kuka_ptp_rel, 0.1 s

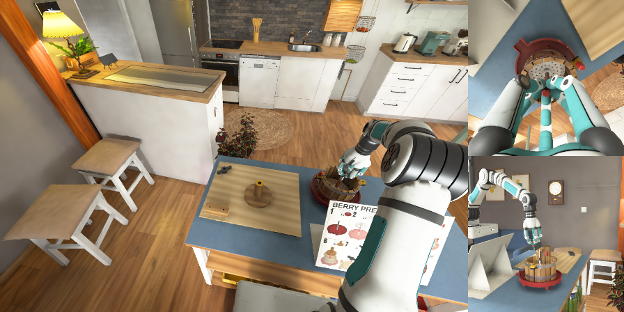R joints 19 40 79 3 58 -15, 676 -197 230, 7 2 -100, 99 -10 7, 10, tips 0 -13 145, 12 -4 145, 8 10 146, -7 10 145, -12 -4 146. Torso joints 726. Base. Camera 24 201 877, 71 13 -69, 18 -98 0

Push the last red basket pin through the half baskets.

PTP_REL {A1 1.24, A2 3.69, A3 -6.29, A4 -0.90, A5 3.73, A6 0.00}
GRIP(0.0)
